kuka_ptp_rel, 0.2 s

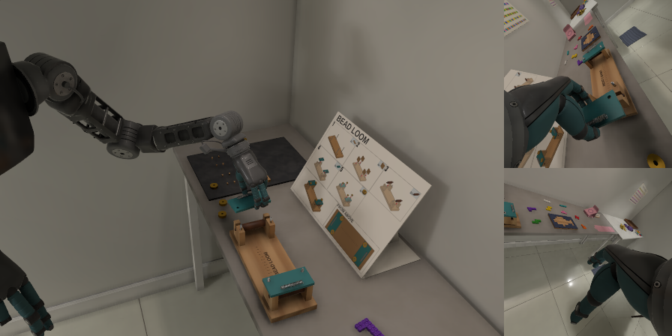R joints 45 42 -39 138 40 -110 60, 432 -155 298, 0 0 -100, 100 0 0, 96, tips 15 -12 123, 24 105 124, 6 106 125, -10 40 66. L joints -5 33 24 106 49 -77 -34, 475 488 111, 5 12 -99, -93 37 0, 50, tips 16 -13 125, 24 -77 125, 6 -79 125, -10 -43 56. Torso joints 410. Base. Camera 971 -333 866, -43 71 -56, 85 52 0

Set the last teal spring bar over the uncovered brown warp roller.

R: PTP_REL {A1 -0.01, A2 -0.02, A3 -0.02, A4 0.05, A5 0.00, A6 -0.04, A7 0.05}
L: PTP_REL {A1 4.33, A2 0.89, A3 -4.62, A4 -2.21, A5 0.73, A6 0.00, A7 -1.62}
L: GRIP(35.5)
